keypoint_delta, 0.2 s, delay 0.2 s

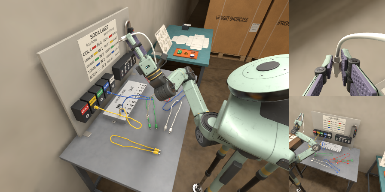R -54 228 586, -55 -74 38, 5 43 90, 16. Base. Camera 915, -1 66 75, 100 1 0

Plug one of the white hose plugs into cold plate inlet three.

R500500500501506514499493486
